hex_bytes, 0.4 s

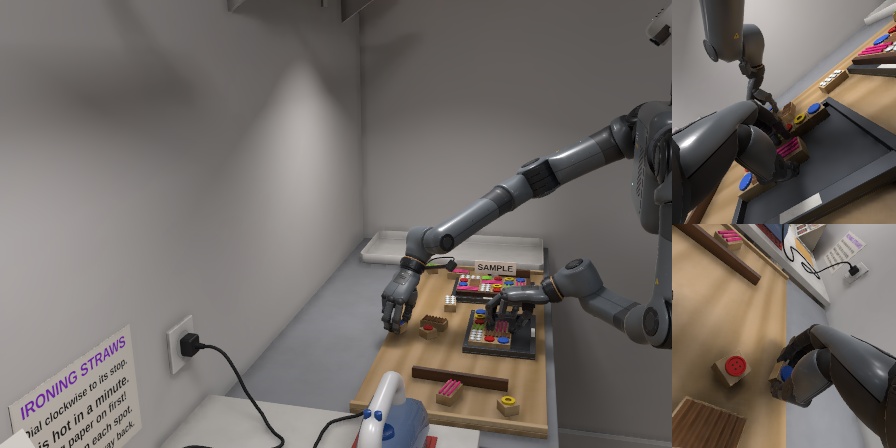R 139 669 1503, -9 99 7, -62 0 -79, 27, tips 17 26 123, 26 70 124, 6 69 124, -13 41 58. L 392 663 1478, -36 93 9, 89 38 -26, 37, tips 17 -20 124, 26 -73 125, 6 -73 125, -13 -42 58. Base. Camera 709, -1 26 97, 100 3 0

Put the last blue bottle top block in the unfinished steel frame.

7CA7FD61B800800800DDB8008008008008008008008008007FF80A7EC8087847F794480A7FA9D58008008008037FF7F480080080080280D83E800800800
